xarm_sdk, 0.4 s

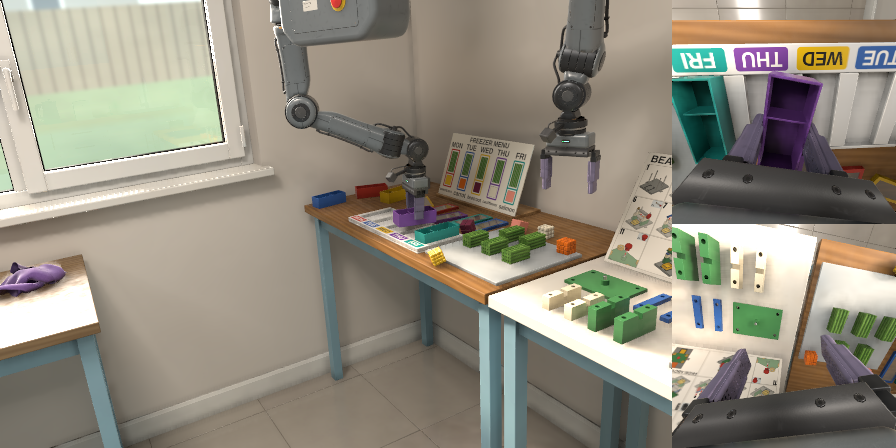R 133 -525 1041, 0 0 -100, 0 100 0, 94. L 253 3 870, -1 5 -100, 52 85 4, 51. Base. Camera -1149 -1015 1400, 68 67 -30, 68 -73 -9
right.set_servo_cartesian([132.7, -525.3, 1041.4, -180.0, 0.0, 180.0])
right.set_gripper_position(850)
left.set_servo_cartesian([253.4, 3.4, 869.9, 177.7, -2.0, 148.5])
left.set_gripper_position(465)
base.move(0.0, 0.0, 0.0)

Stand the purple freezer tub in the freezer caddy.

right.set_servo_cartesian([132.7, -525.2, 1041.4, -180.0, 0.0, 180.0])
left.set_servo_cartesian([245.5, -22.2, 862.3, 177.0, -1.6, 159.8])
left.set_gripper_position(421)
base.move(-0.3, -0.1, 0.0)
